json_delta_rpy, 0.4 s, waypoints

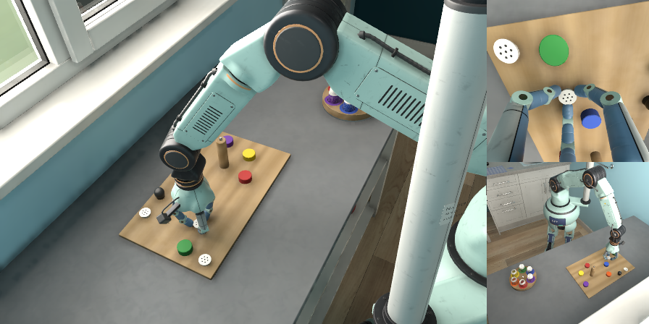R 320 458 24, 1 1 -100, 99 12 1, 25, tips 0 -21 147, 17 10 147, -19 11 147. Base. Camera -308 482 854, 68 -16 -72, -29 -96 -6

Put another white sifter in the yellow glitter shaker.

{"arm": {"position": {"x": 9.4, "y": -19.2, "z": 18.3}, "rotation": {"roll": -0.2, "pitch": 0.2, "yaw": 0.2}, "grip": 0.07, "thumb": {"thumb_x": 0.0, "thumb_y": 4.1, "thumb_z": -1.7}, "index": {"index_x": -5.9, "index_y": -2.9, "index_z": -2.8}, "middle": {"middle_x": 5.9, "middle_y": -2.9, "middle_z": -2.9}}, "base": {"forward": -0.1, "left": -0.2, "turn_left": 0.0}}
